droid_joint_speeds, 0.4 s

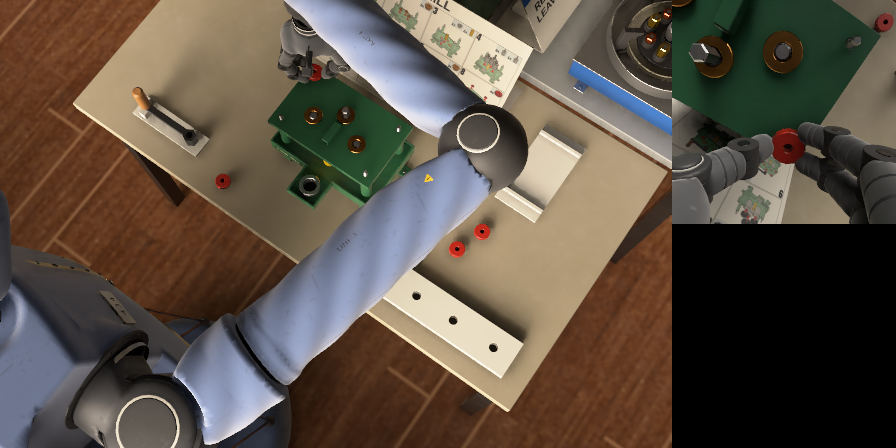R joints 99 18 -102 99 -79 7 53, 734 30 981, -1 0 -100, -47 88 1, 20, tips 0 -21 176, 15 22 177, -15 22 177. Torso joints 733. Base. Camera 196 -504 2509, 19 20 -96, 59 -81 -5

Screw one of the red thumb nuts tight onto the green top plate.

[-0.01, 0.02, 0.01, 0.02, 0.01, -0.01, 1.63, 0.97, 0.000, 0.000, 0.000, 0.000, 0.000, 0.000, 0.000, 0.000, 0.000, 0.000, 0.000, 0.000, 0.000]
